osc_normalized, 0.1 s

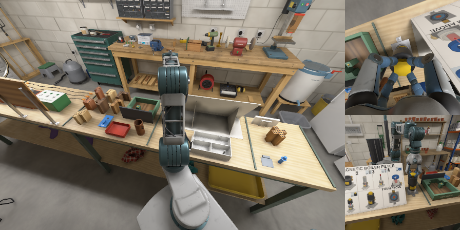R 563 -245 178, 0 0 -100, -94 34 0, 38, tips 0 -29 156, 29 0 157, 0 28 157, -28 0 156. Base. Camera 8 117 713, 59 -40 -71, -56 -83 0

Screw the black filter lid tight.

[0.000, 0.000, 0.000, 0.000, 0.000, 0.000, 0.70, 0.000, -0.115, 0.068, 0.169, 0.000, 0.118, 0.000, 0.173, 0.126, -0.165, 0.000, 0.113, 0.000, 0.000, 0.000]
